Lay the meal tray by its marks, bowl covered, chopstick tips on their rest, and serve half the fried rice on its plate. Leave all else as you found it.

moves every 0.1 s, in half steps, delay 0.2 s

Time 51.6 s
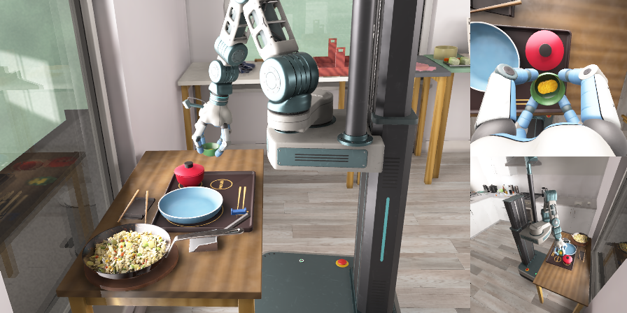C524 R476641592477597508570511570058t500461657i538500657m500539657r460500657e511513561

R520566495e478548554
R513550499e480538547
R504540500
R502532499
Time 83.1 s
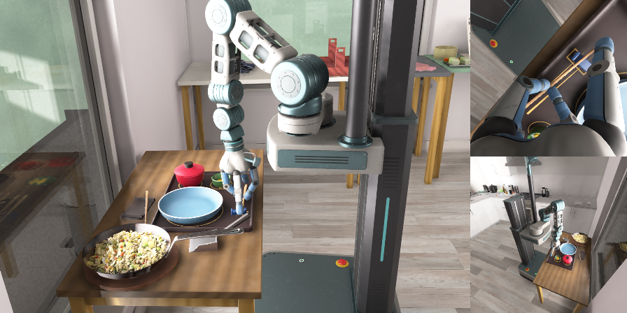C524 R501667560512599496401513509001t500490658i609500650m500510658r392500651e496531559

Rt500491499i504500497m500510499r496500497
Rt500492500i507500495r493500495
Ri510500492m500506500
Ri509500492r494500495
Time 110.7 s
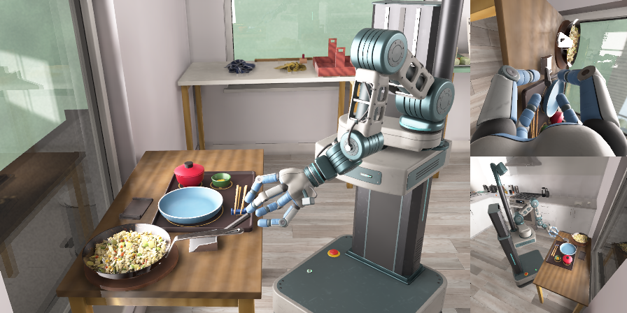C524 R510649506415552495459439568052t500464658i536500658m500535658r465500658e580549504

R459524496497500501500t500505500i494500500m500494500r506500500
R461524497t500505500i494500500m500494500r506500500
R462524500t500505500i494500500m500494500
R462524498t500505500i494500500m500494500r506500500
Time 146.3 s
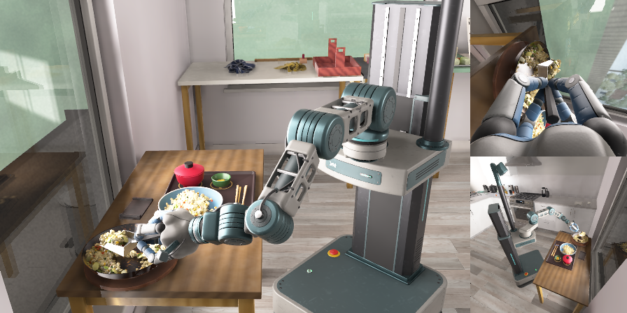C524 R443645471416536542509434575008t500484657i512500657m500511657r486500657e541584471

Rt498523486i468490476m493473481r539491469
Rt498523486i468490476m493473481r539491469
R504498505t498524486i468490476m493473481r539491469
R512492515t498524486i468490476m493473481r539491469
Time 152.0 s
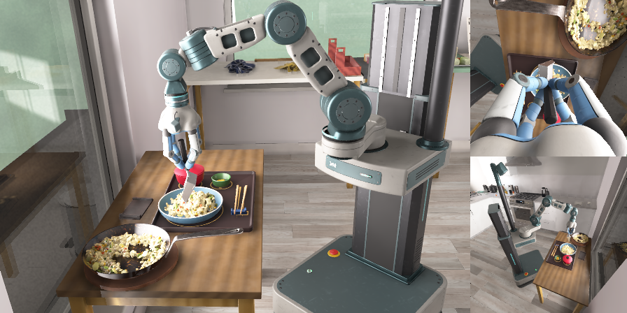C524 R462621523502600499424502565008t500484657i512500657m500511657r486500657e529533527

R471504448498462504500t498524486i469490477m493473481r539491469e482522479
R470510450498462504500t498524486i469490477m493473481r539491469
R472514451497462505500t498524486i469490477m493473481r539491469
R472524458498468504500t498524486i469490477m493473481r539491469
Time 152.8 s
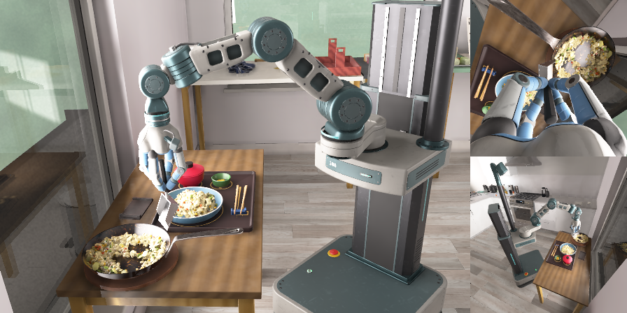C524 R450627504498600498402499522008t500484657i512500657m500511657r486500657e520542519

R489554494491500513500t498524486i469490477m493473481r539491469
R495542497486500522500t498524486i469490477m493473481r539491469
R502532501481500528500t498524486i469490477m493473481r539491469
R507524504479500532500t498524486i469490477m493473481r539491469
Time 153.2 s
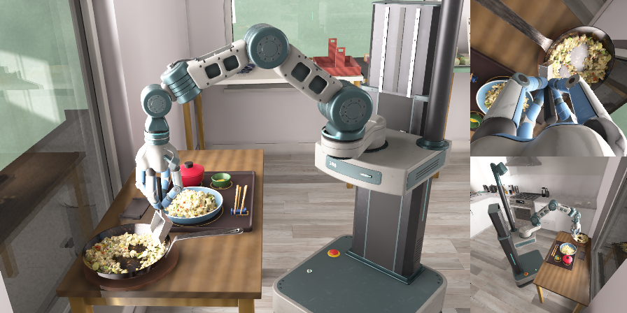C524 R447638502491599493403492521008t500484657i512500657m500511657r486500657e517545519

R509522505479500532500t498524486i469490477m493473481r539491469
R511520506479500532500t498524486i469490477m493473481r539491469
R510522507478500533500t498524486i469490477m493473481r539491469
R510526507478500533500t498524486i469490477m493473481r539491469
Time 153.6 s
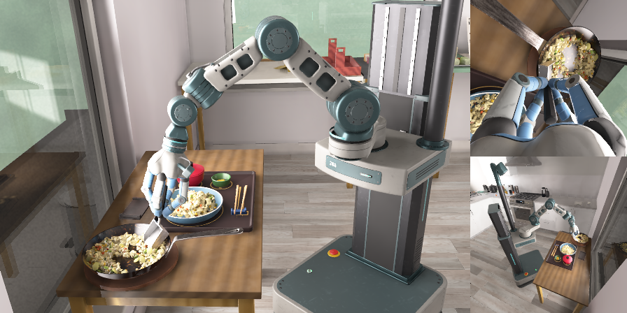C524 R447644502469593479406475524008t500484657i512500657m500511657r486500657e525542522

R508528506479500532500t498524486i469490477m493473481r539491469
R505530503479500532500t498524486i469490477m493473481r539491470
R498532499479500532500t498524485i469490477m493473481r539491469
R489532494480500530500t498524486i469490477m493473481r539491469
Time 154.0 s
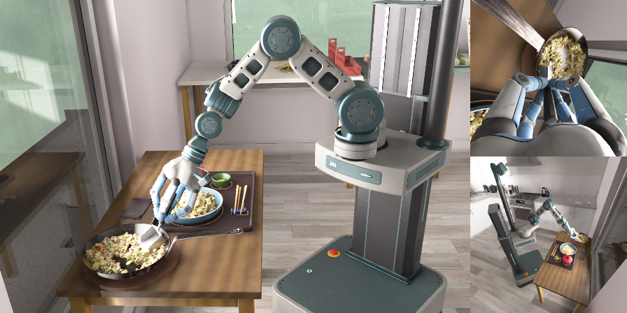C524 R449649502449579465414457529008t500484657i512500657m500511657r486500657e527542528

R481528490483500527500t498524486i469490477m493473481r539491469
R469520481488502519500t498524486i469490477m493473481r539491469
R458508473t498524486i469490477m493473481r539491469e480536487
R459500474494500508500t498524486i469490477m493473481r539491469
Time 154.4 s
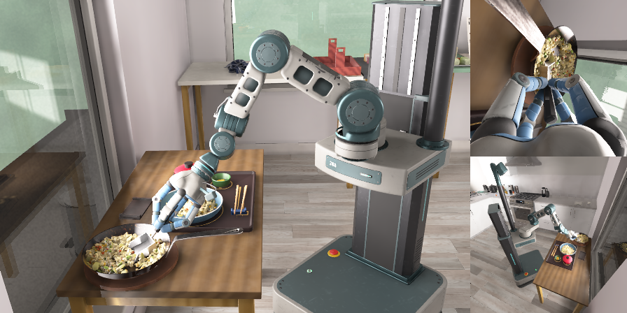C524 R446655501435562457424445536008t500484657i512500657m500511657r486500657e522552534

R472496481491500513500t498524486i469490477m493473481r539491469
R487492491486500522500t498523486i469490477m493473481r539491469
R498486499482498529500t498523486i469490477m493473481r539491469
R512474511483500527500t498523486i469490477m493473481r539491469
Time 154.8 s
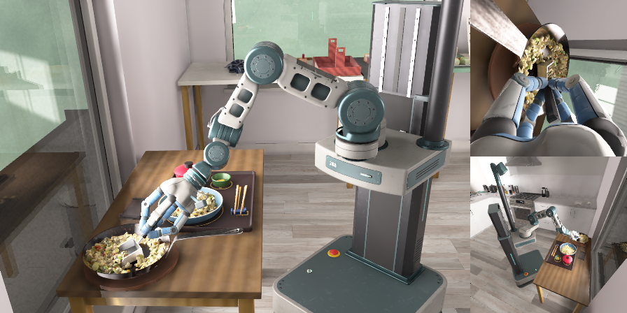C524 R438655496430554453429442539008t500484657i512500657m500511657r486500657e518558532

R522464518487500520500t498523486i469490477m493473481r539491469
R529460518492500511500t498524486i469490477m493473481r539491469
R527466517t498524486i469490477m493473481r539491469
R518478509t498523486i469490477m493473481r538491469
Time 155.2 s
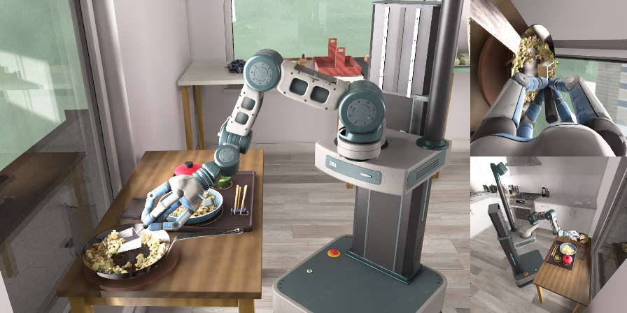C524 R441648498423537449439435545008t500484657i512500657m500511657r486500657e518564539

Rt498523486i469490477m493473481r539491469
R500500500t498523486i469490477m493473481r538491470
Rt498524486i469490477m493473481r538491470
Rt498524486i469490477m493473481r538491470
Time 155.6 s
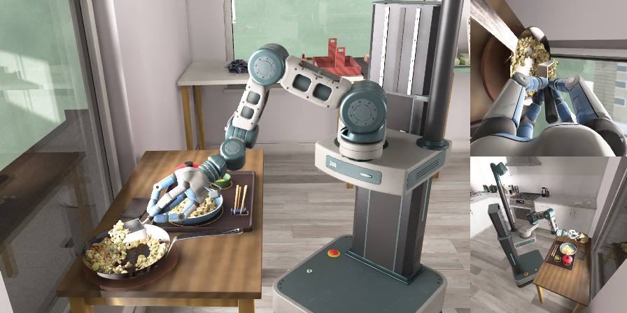C524 R444645500422536449439435546008t500484657i512500657m500511657r486500657e521561541

Rt498523486i469490477m493473481r538491470
Rt498523486i469490477m493473481r538491470
R503498506t498523486i469490477m493473481r538491470
R509498518499498502500t498524486i469490477m493473481r538491470
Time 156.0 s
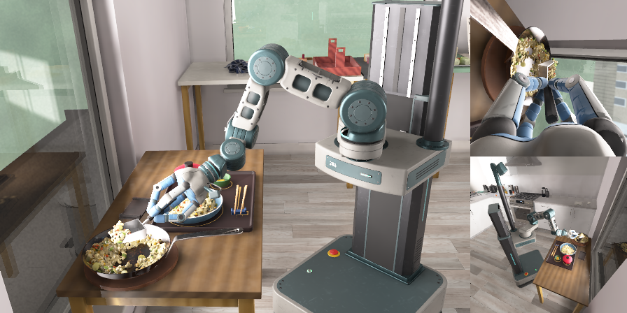C524 R444645500422536448439435546008t500484657i512500657m500511657r486500657e521561541

R517496536t498524486i469490477m493473481r538491470
R525498556499496502500t498523486i469490477m493473481r538491470
R532496571500494500500t498523486i469490477m493473481r538491470
R539496589500492500500t498523486i469490477m493473481r538491470
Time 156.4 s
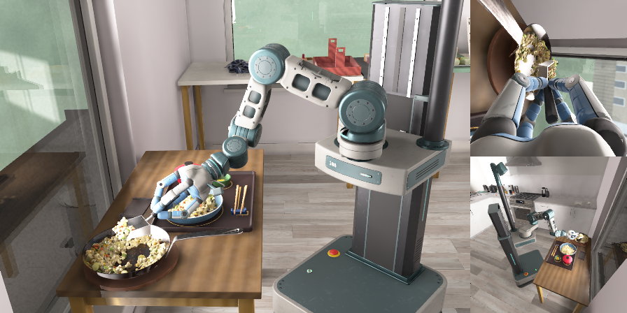C524 R447644505423536448439435545008t500484657i512500657m500511657r486500657e522562545

R543496598499492502500t498524486i469490477m493473481r538491470
R546498601499492502500t498524486i469490477m493473481r538491470
R546498601499492502500t498523486i469490477m493473481r538491470
R546500601500492500500t498523486i469490477m493473481r538491470e543508573
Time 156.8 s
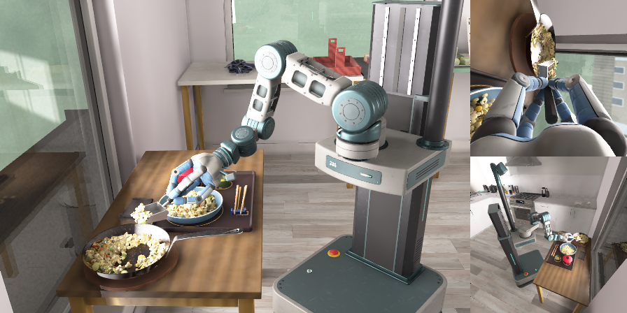C524 R455644523425535444437434542008t500484657i512500657m500511657r486500657e528562560

R545500603500492500500t498523486i469490477m493473481r538491470e543508568
R545500603500492500500t498524486i469490477m493473481r538491470e529504578
R543498602502492496500t498524486i469490477m493473481r538491470e521492577
R541488598507492490500t498523486i469490477m493473481r538491470
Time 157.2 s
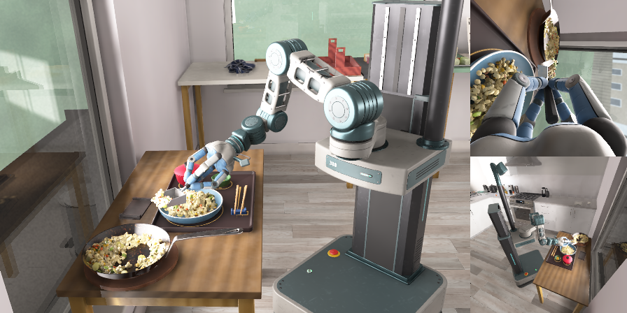C524 R465644544428536441436434539008t500484657i512500657m500511657r486500657e536564575

R539480589515492485500t498523486i469490477m493473481r538491470
R529476574521492477500t498523486i469490477m493473481r538491470
R517474557524494472500t498524486i469490477m493473481r538491470
R506472535524496472500t498524486i469490477m493473481r538491470
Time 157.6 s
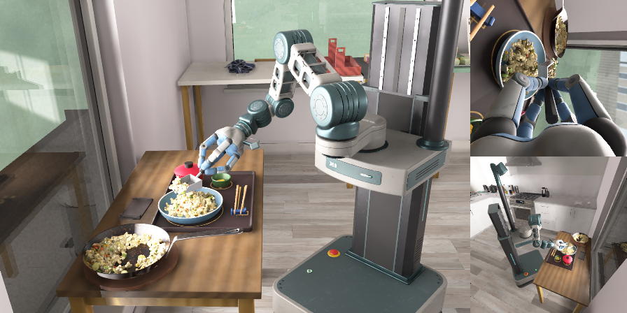C524 R473641563434545440429437531008t500484657i512500657m500511657r486500657e542558586

R498472517526496473500t498523486i469490477m492473481r538491470
R488472498527498471500t498523486i469490477m492473481r538491470
R481472485527500471500t498523486i469490477m492473481r538491470
R477474479526500473500t498524486i469490477m492473481r538491470
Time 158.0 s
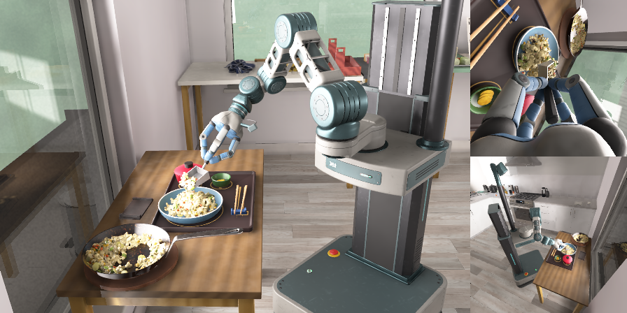C524 R475636570447567448416448518008t500484657i512500657m500511657r486500657e542545577

R475476478527500474500t498524486i469490477m492473481r538491470
R475478478527500474500t498524486i469490477m492473481r538491470
R475480475527500474500t498523486i469490477m492473481r538491470
R475480475526500473500t498523486i469490477m492473481r538491470
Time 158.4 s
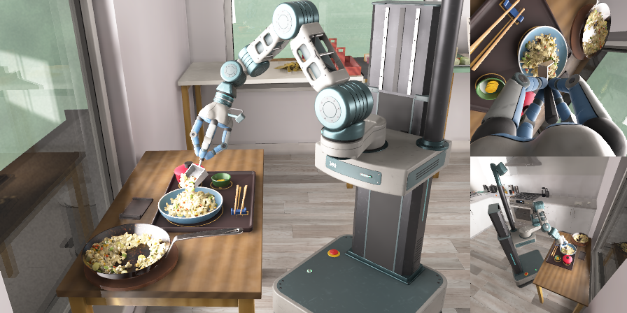C524 R470632566462585463408463509008t500484657i512500657m500511657r486500657e540536561

R475478475526500473500t498524486i469490477m492473481r538491470
R475478475527500474500t498524486i469490477m492473481r538491470
R474476477527500474500t498524486i469490477m492473481r538491470
R474470477527500474500t498524486i469490477m492473481r538491470
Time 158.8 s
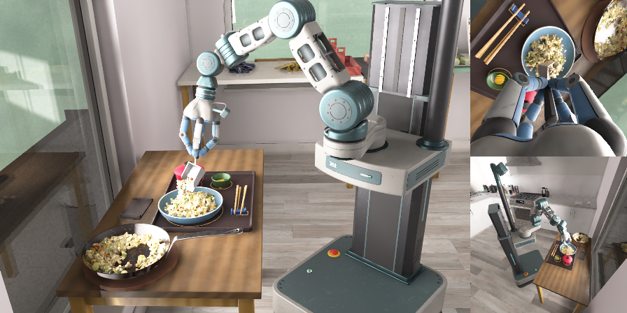C524 R466628562480596480402481504008t500484657i512500657m500511657r486500657e537534549

R477462479526500473500t498524486i469490477m492473481r538491470
R484454483525500475500t498524486i469490477m492473481r538491470
R497450494519500481500t498524486i469490477m492473481r538491470
R519452510510500489500t498524486i469490477m492473481r538491470
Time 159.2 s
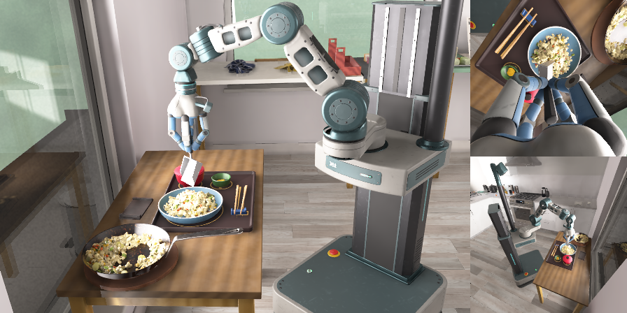C524 R461621558499600498400499502008t500484657i512500657m500511657r486500657e530536541

R533460524t498524486i469490477m492473481r538491470
R532470526t498524486i469490477m492473481r538491470
R518482517t498524486i469490477m492473481r538491470
R510492507t498524486i469490477m492473481r538491470
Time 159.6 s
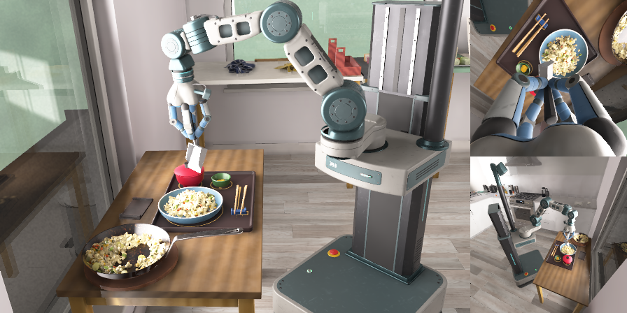C524 R466612560505600505400505502008t500484657i512500657m500511657r486500657e529534537

Rt498524486i469490477m492473481r538491470
R500500500501500498500t498524486i469490477m492473481r538491470
Rt498524486i469490477m492473481r538491470
Rt498524486i469490477m492473481r538491470
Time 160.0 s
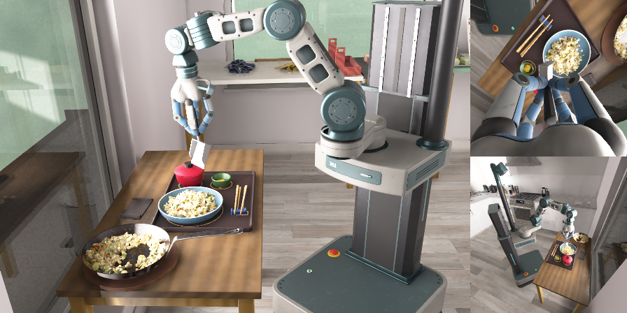C524 R467610562506600505400506502008t500484657i512500657m500511657r486500657e531533537

Rt498524486i469490477m492473481r538491470
Rt498524486i469490477m492473481r538491470
Rt498524486i469490477m492473481r538491470
R504498505t498524486i469490477m492473481r538491470
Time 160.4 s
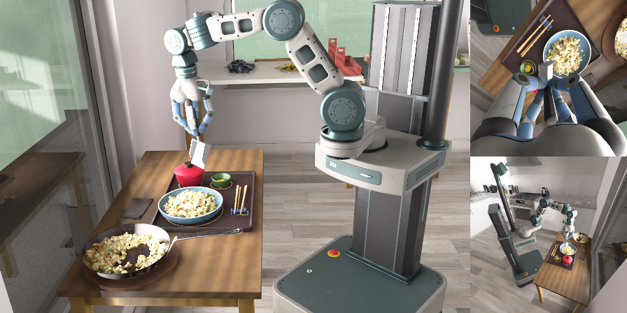C524 R467610561506600505400506502008t500484657i512500657m500511657r486500657e531533537

R511498510t498524486i469490477m492473481r538491470
R517498518t498524486i469490477m492473481r538491470
R524498524t498524486i469490477m492473481r538491470
R525500525t498524486i469490477m492473481r538491470
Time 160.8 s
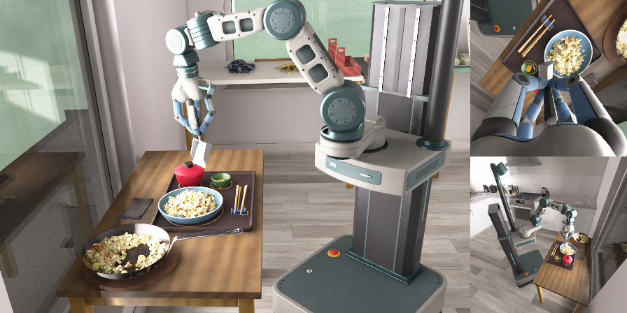C524 R469610563506600505400506502008t500484657i512500657m500511657r486500657e531532538

R521500520t498524486i469490477m492473481r538491470
R512498511t498524486i469490477m492473481r538491470
Rt498524486i469490477m492473481r538491470
R502500501t498524486i469490477m492473481r538491470
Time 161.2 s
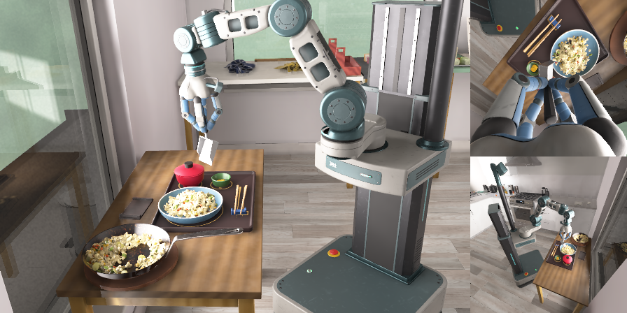C524 R473610567506600505400506502008t500484657i512500657m500511657r486500657e535531539

Rt498524486i469490477m492473481r538491470
Rt498524486i469490477m492473481r538491470
R501500498t498524486i469490477m492473481r538491470
R504506488499504506500t498524486i469490477m492473481r538491470
R508514477500508513500t498524486i469490477m492473481r538491470
R513524462499512520500t498524486i469490477m492473481r538491470
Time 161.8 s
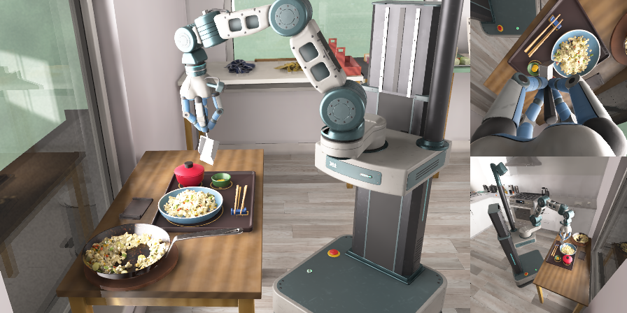C524 R474610568506600505400506502008t500484657i512500657m500511657r486500657e535531539

R515530449496516525500t498524486i469490477m492473481r538491470
R520536441493518530500t498524486i469490477m492473481r538491470
R522536437494518533500t498524486i469490477m492473481r538491470
R522538437492518532500t498524486i469490477m492473481r538491470
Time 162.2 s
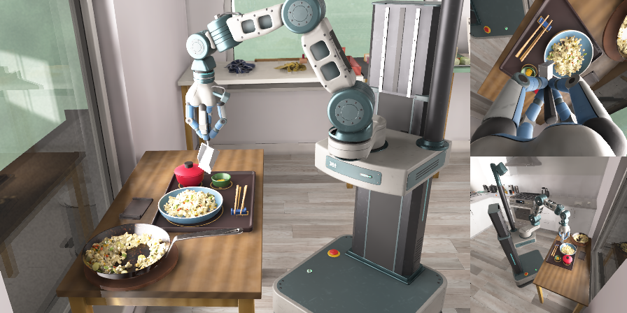C524 R475615560494600504401494511008t500484657i512500657m500511657r486500657e544528535

R519538438492518532500t498524486i469490477m492473481r538491470
R518538440490518531500t498524486i469490477m492473481r538491470e559500482
R521538439490518531500t498524486i469490477m492473481r538491470e551502484
R521538439489518530500t498524486i469490477m492473481r538491470
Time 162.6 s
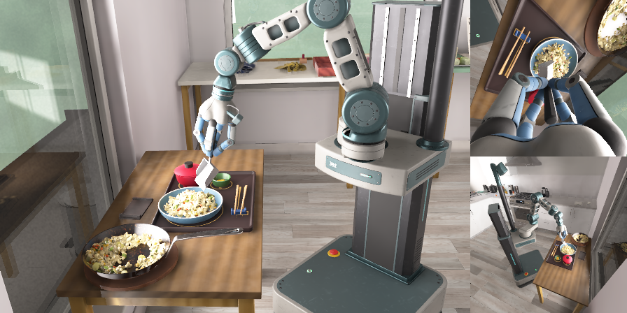C524 R479624547471596501407472524008t500484657i512500657m500511657r486500657e558526530

R518536440489518530500t498524486i469490477m492473481r538491470
R519532438486516531500t498524486i469490477m492473481r538491470
R519530438486516531500t498524486i469490477m492473481r538491470
R518534440486516531500t498523486i469490477m492473481r538491470
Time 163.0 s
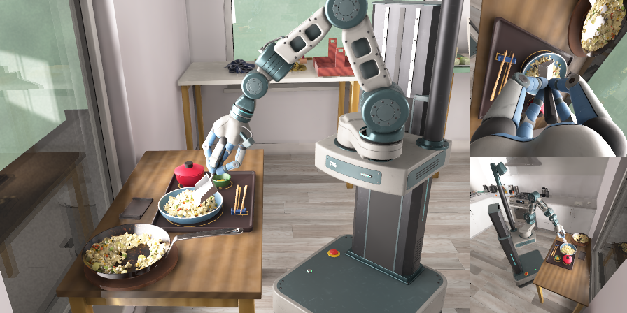C524 R482631534451587499419456539008t500484657i512500657m500511657r486500657e567526527

R518538440486514531500t498523486i469490477m492473481r538491470
R519542438483514532500t498524486i469490477m492473481r538491470
R518546440481512531500t498524486i469490477m492473481r538491470
R517550439482512529500t498524486i469490477m492473481r538491470
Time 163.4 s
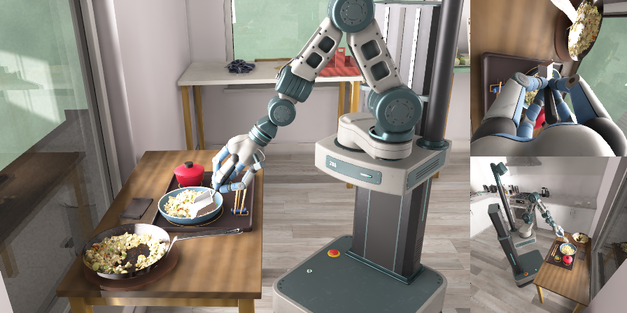C524 R486638521433574497436444553008t500484657i512500657m500511657r486500657e567528523

R517550443485512528500t498524486i469490477m492473481r538491470
R511544454488508523500t498524486i469490477m492473481r538491470
R508540468492504516500t498524486i469490477m492473481r538491470
R503538486495502509500t498523486i469490477m492473481r538491470e506564472
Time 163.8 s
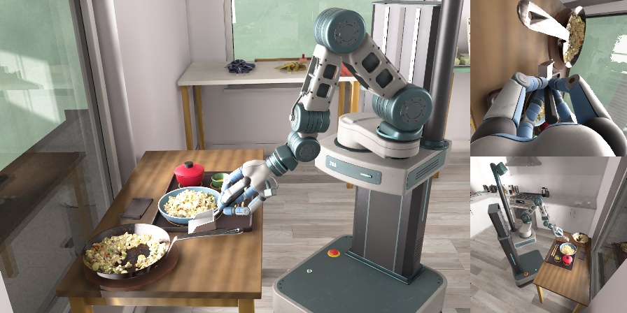C524 R489648509419559496453441565008t500484657i512500657m500511657r486500657e559540512

R501540494t498523486i469490477m492473481r538491470
R500536500501502503500t498524486i469490477m492473481r538491470
R498530499t498524486i469490478m492473481r538491471
R500518500t498524486i469490477m492473481r538491470
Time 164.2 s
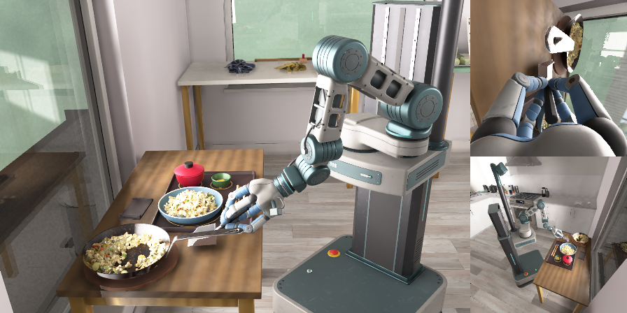C524 R491657505415552494459440569008t500484657i512500657m500511657r486500657e558553504

Rt498523486i469490477m492473481r538491470
Rt498524486i469490477m492473481r538491470
Rt498524486i469490478m492473481r538491471
Rt498524486i469490478m492473481r538491471
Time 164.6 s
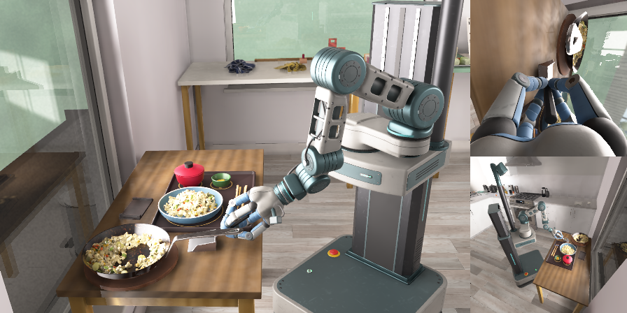C524 R490661505415552495459440569008t500484657i512500657m500511657r486500657e558558502

Rt498524486i469490477m492473481r538491470
Rt499512494i483497491m497486492r521497488
Rt500499500i500500501m500499500r500500501
Rt500498500i502500500m500502500r498500500
Rt500496499i504500499m500504499r496500499
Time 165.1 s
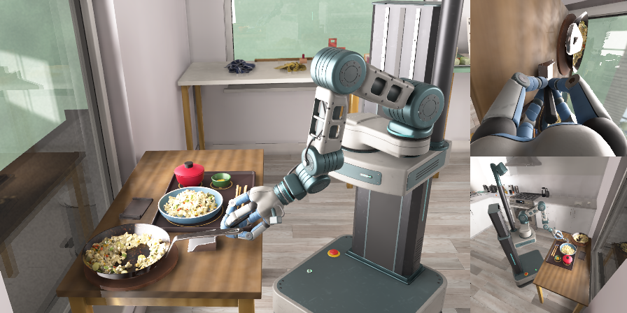C524 R490661505415552495459440569009t500484657i513500658m500511657r486500658e558558502

Rt500491499i512500498m500513499r490500498
Rt500476499i525500498m500526499r476500498
Rt500476500i525500500m500526501r475500500
Rt500485501r483500501
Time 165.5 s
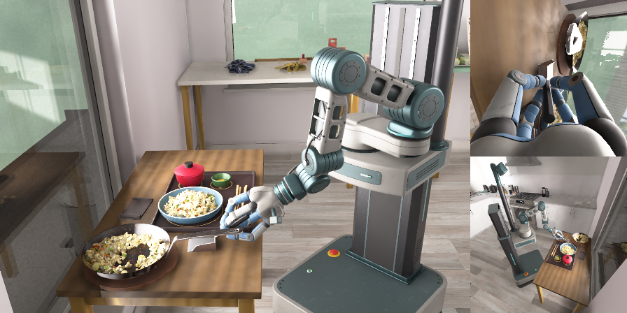C524 R490661505415552495460440569024t500476657i520500657m500519657r479500657e558558502

Rt500496501
Rr498500500
R506494501t500501500
R518482500
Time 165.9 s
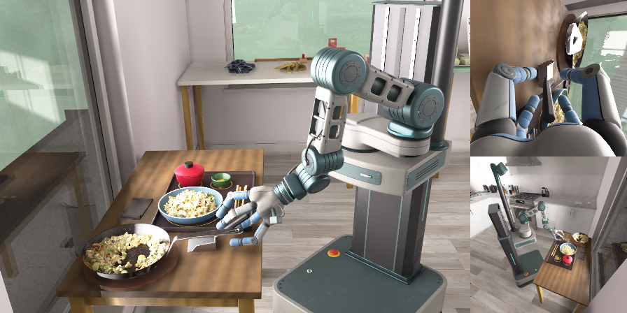C524 R490661505415552495460440569065t500457658i541500657m500541657r459500658e558558502

R530466502
R538452502498500499500
R535438503500500496500
R526424502500500491500e565410539
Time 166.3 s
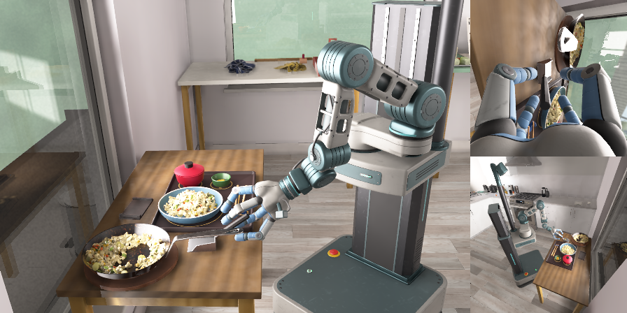C524 R495656505415552495459440569065t500458657i542500657m500541658r458500657e561555503

R512410502501502485500e587398562
R504396500501500478500e605400576
R501398498502500471500e606418570
R496402498502498470500
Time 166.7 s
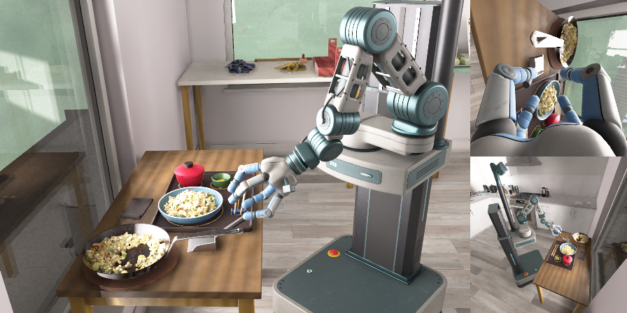C524 R500640506419559496455443569065t500458657i542500657m500542658r458500657e575538510

R498420499501498473500
R498442499501500480500
R498464499499500488500
hold
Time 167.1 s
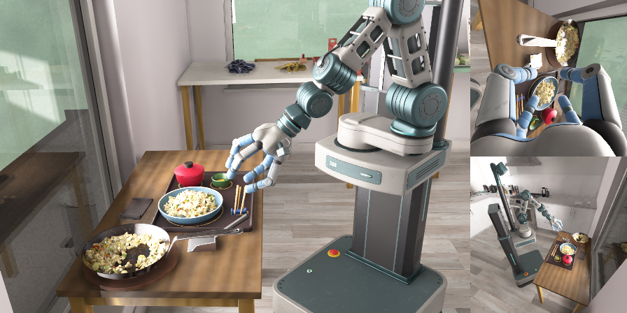C524 R500622505432573496445452568065t500458657i542500657m500542658r458500657e593524522

hold
hold
hold
hold
